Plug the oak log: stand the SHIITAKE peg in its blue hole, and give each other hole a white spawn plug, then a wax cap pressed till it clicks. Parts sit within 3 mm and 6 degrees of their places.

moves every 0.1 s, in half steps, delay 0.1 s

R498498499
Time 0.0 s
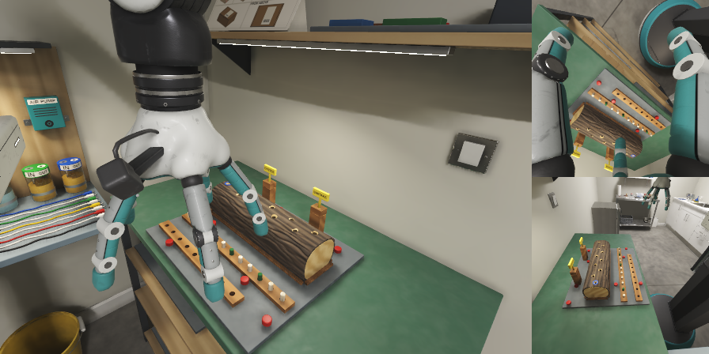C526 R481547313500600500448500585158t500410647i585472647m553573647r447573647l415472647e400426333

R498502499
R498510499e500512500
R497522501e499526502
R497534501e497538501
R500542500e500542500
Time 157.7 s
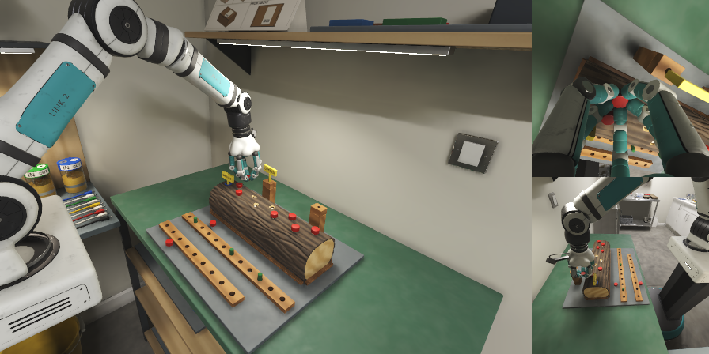C526 R492599462515599503530499405016t500483646i515495646m509513646r491513646l484495646e432490385

R528490412483500518500i490503494m495493495r506493495l510504494
R525502434485500515500t500506497i489503494m494492495r506492495l511504494
R516506459490500510500t500505498i491503495m495493496r505493496l509503495
R506504481t500504498i493502496m496494497r504495497l508503496
Rt500503498m496495497
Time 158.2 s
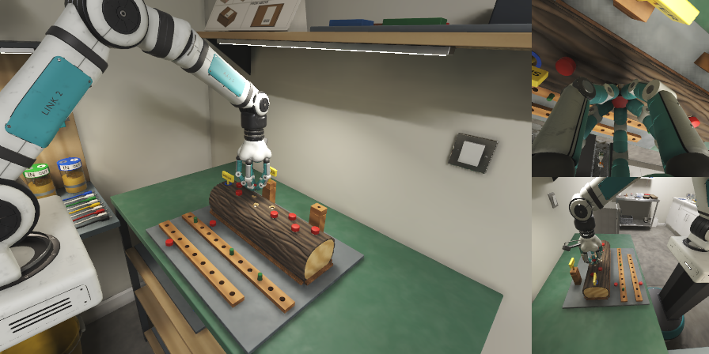C526 R498598442502600492531492405016t500483645i515495646m509512646r491513646l484495646e437488379

hold
hold
R499508497
R502518496t500503499i495502498m497496498r503496498l506502497
R502522496t500501499i498501499m499499499r501499499l502501499
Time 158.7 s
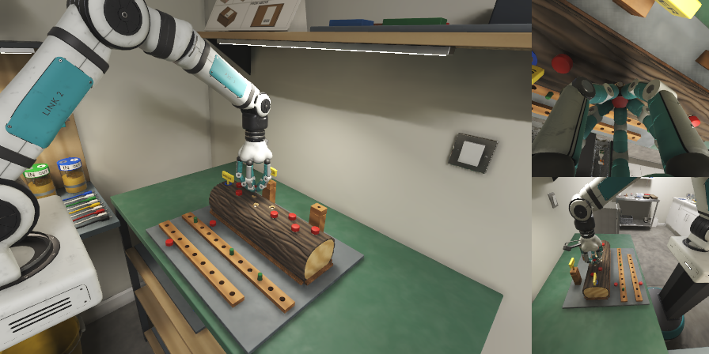C526 R498599442502600492531491405016t500483645i515495646m509513646r491513646l484495646e437488379

R499520497t500499500i501500500m500501500r500501500l499500500
R499512497
Rt500499500m500501500r499501500l499500500
Rt500499500i501499500m501501500
Rt500497500i503499500m502502500r498502500l497499500
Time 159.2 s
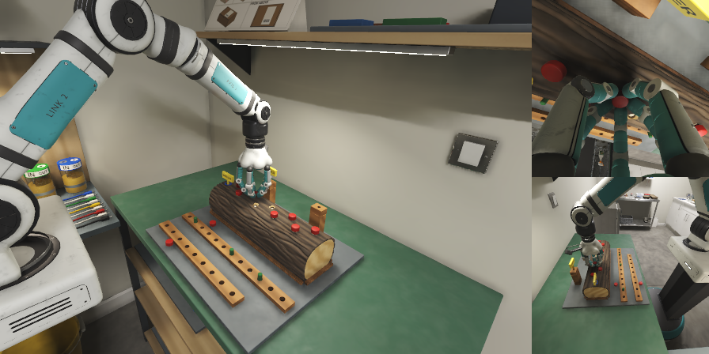C526 R498603442502600491531491405019t500481645i517495646m510514646r490514646l483494646e439490380

Rt500497500i504498500m503503500r498503500l496499500
R499494497t500497500i504499500m503504500r497504500l495498500
R499482497t500497500i504499500m503504500
R497470496t500498501r498503500
R489462494
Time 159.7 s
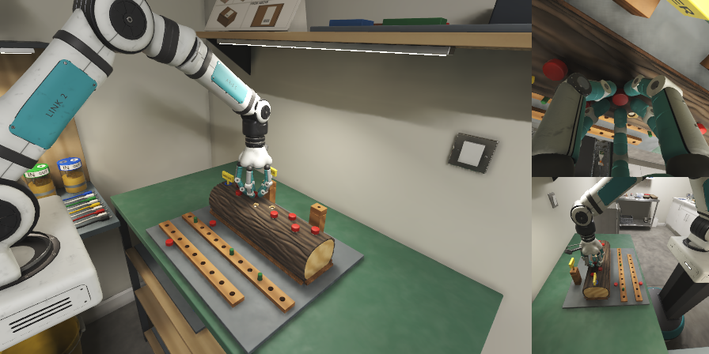C526 R498602442502600491531491405028t500477645i521493646m513518646r487518646l478493646e438490380

R475466491t500499501
R458478486
R442490482t500497500i503499500m502502500r498502500l497499500
R430500478500496500500t500494500i506498500m504505500r496505500l494498500
R428508477501492503500t500491500i509497500m505508500r494508500l491497500
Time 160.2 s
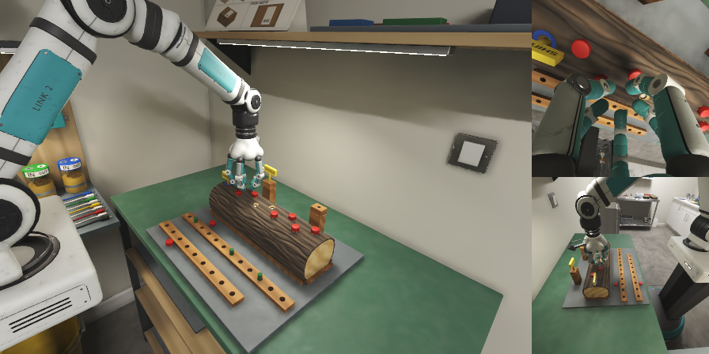C526 R489596440502600492531491405033t500475647i523492646m515520646r486520646l477492646e432483375

R436510479502484505500t500489500i511497500m506509500r493509500l489497500
R448512483503478506500t500489500i512496500m507510500r493510500l488496500
R456512485504474509500t500489500i512496500m507510500r493510500l488496500
R460512485504474509500t500489500i512496500m507510500r493510500l488496500
R464510487502474508500t500488500i511496500m507510500r493510500l489496500
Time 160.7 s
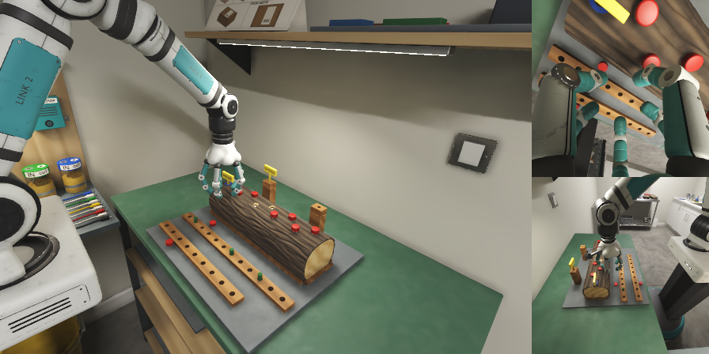C526 R473599435499600494546495412063t500460647i538488646m523532646r477532646l462488646e425478371

R468510487503474506500t500488500i511496500m507510500r493510500l489496500
R470512488505474507500t500489500i511496500m507510500r493510500l489496500
R470514488504474509500t500489500i512496500m507510500r493510500l488497500
R470514488502474508500t500489500i512497500m507510500r493509500l488497500
R470516488502474508500t500489500i511497500m507510500r493509500l489497500
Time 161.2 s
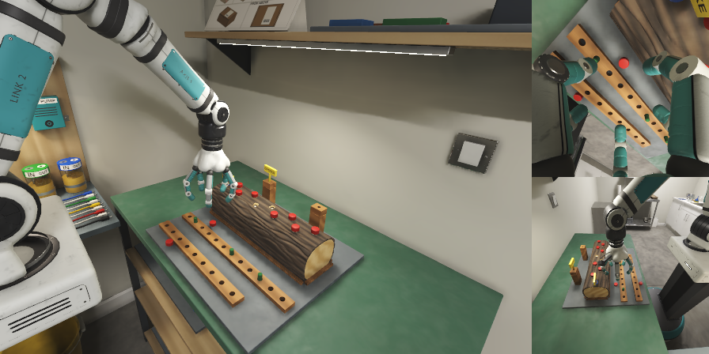C526 R464602433493600496567502426099t500442647i554482646m533546646r466547646l446482646e423477369

R472518489505474507500t500489500i511497500m507510500r493509500l489496500
R472522489505474507500t500492500i508497500r495507500l492497500
R474524490503474506500m503504500
R475530491502474508500
R480536491502476508500
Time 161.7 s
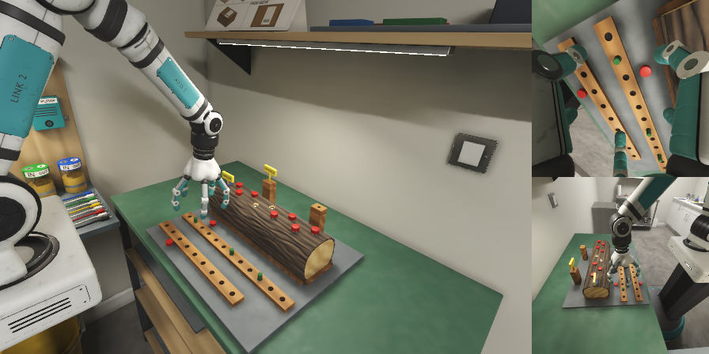C526 R456608430488599497583508445128t500428647i568478646m542558647r458558646l432478647e422477370

R486538492503480506500
R493534496503486504500
R497528496503492504500
R499514497502496501500
hold
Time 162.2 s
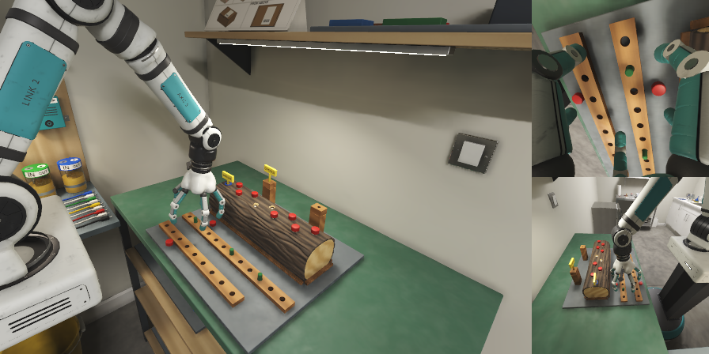C526 R452618430483598496590514459129t500427647i569478646m542559647r457558646l431478647e425480375

hold
hold
R502518496
R502538496
R499538497
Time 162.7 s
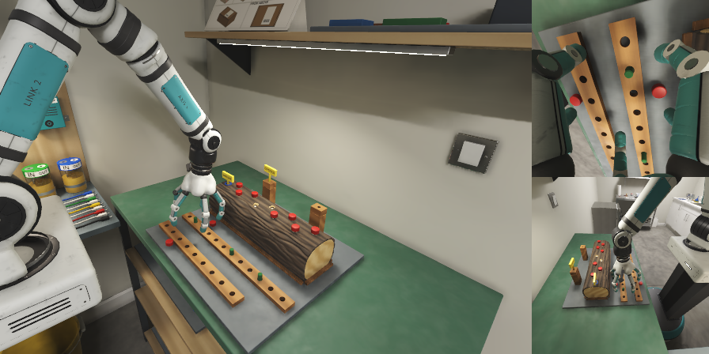C526 R452620429483599497590514460129t500427647i569478646m542559647r457558646l431478647e426481376

R498526499
R494512499
R487502502
R479498505
R473498508
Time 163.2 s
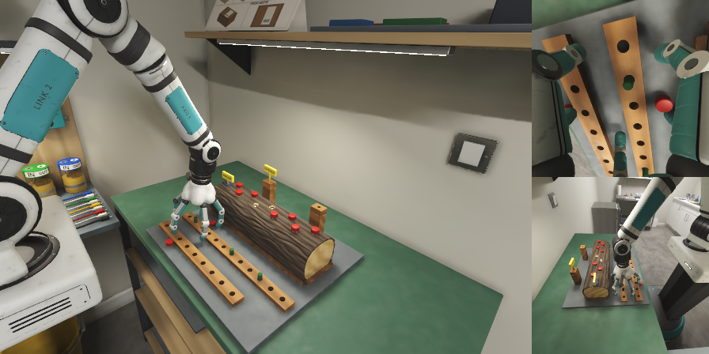C526 R451627430483599496590514460129t500427647i569478646m542559647r457558646l431478647e428484380

R463498514
R455498519
R456498526
R461498533
R464498537
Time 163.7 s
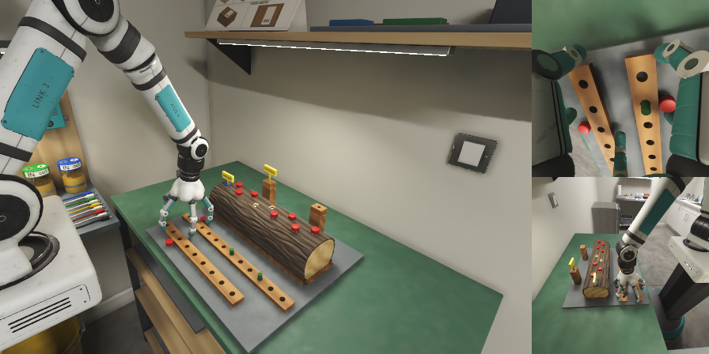C526 R441627435483599496590514460129t500427647i569478646m542559647r457558646l431478647e423484382

R463498539
R465498535
R470498529
R484498516
R494496503
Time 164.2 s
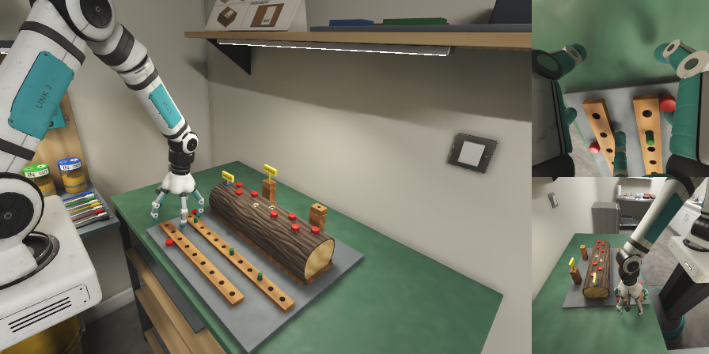C526 R432627445483599496590514460129t500427647i569478646m542559647r457558646l431478647e419486387

R500486496
R503474495
R503468495
R502470496
R502480496
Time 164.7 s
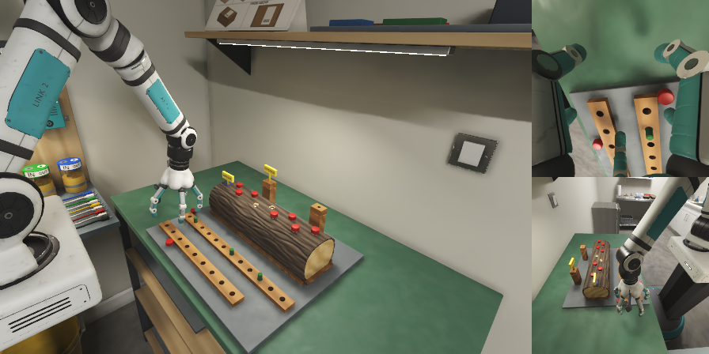C526 R431622446483599497590514460129t500427647i569478646m542559647r457558646l431478647e418484384

hold
hold
hold
R499492497t500505500i496501500m498497500r503497500l503501500
R501484498498496499500t500508500i493502500m496494500r505494500l507502500
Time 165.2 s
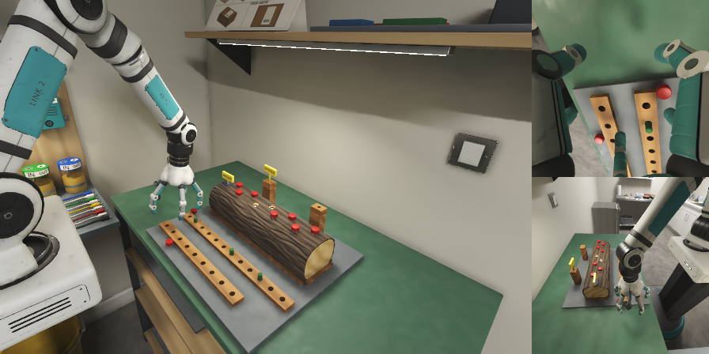C526 R432620446483599496590514460129t500428647i569478646m542559647r457558646l431478647e417483383

R504480500497492501500t500511500i490503500m494492500r506491500l510503500
R509480505496490500500t500509500i489504500m494491500r507491500l511504500
R514484508493488501500t500506500i489504500m493490500r507490500l511504500
R516488509493484501500t500504500i489504500m493490500r507490500l511504500
R520492509493484501500t500504500i489504500m493490500r507490500l511503500
